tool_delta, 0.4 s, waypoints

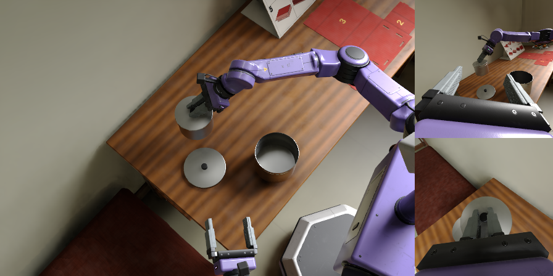R -138 1277 595, -73 66 -20, -26 0 97, 19. L -34 1177 225, -14 7 99, 92 39 10, 94. Camera 1495, -7 93 37, 100 7 0

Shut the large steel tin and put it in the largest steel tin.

R415459342533500471481 L500500500500500500500
